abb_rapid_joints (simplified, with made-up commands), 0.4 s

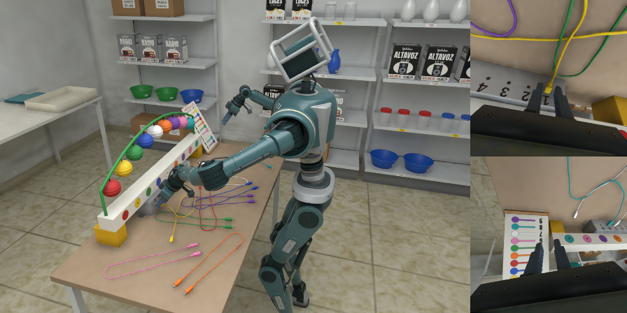R joints 20 51 -5 111 60 -84 0, 500 -342 204, 52 21 -82, -38 93 0, 22. L joints 72 51 -100 92 41 -45 66, 577 282 52, 58 0 -81, -2 100 -1, 23. Torso joints 462. Base. Camera -105 1307 890, 28 -84 -46, -95 -31 -1
T_ROB_R: MoveAbsJ [20.2,51.4,-4.5,111.0,59.8,-84.1,-0.3], v10, fine, tool0;
T_ROB_R: g_MoveTo 22.0;
T_ROB_L: MoveAbsJ [71.5,51.1,-100.2,91.8,41.1,-45.1,66.4], v10, fine, tool0;
T_ROB_L: g_MoveTo 22.5;
Set_torso [461.7];
Set_base [0.0,0.0,0.0];

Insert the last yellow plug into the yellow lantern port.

T_ROB_R: MoveAbsJ [20.1,51.4,-4.5,111.1,59.8,-84.1,-0.3], v10, fine, tool0;
T_ROB_L: MoveAbsJ [72.0,52.2,-100.1,93.9,41.0,-46.4,66.6], v30, fine, tool0;
T_ROB_L: g_MoveTo 22.0;
Set_base [0.2,0.0,0.0];
